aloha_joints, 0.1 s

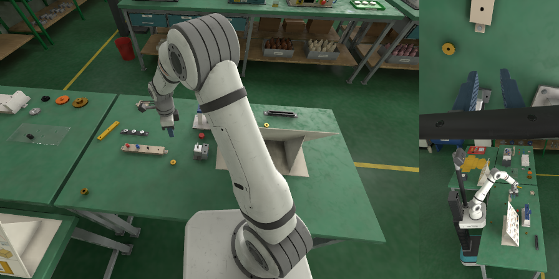R joints -33 37 101 1 43 116, 516 298 133, -2 0 -100, 99 11 -2, 28. Torso joints 591. Base. Head -2 53. Camera -2 147 764, 60 -2 -80, -4 -100 0
[-0.575, 0.652, 1.757, 0.016, 0.750, 2.022, 0.25, 0.591, 0.000, 0.000, 0.000, -0.036, 0.932]

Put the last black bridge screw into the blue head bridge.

[-0.673, 0.736, 1.643, 0.008, 0.773, 1.838, 0.25, 0.591, 0.000, 0.000, 0.000, -0.034, 0.932]
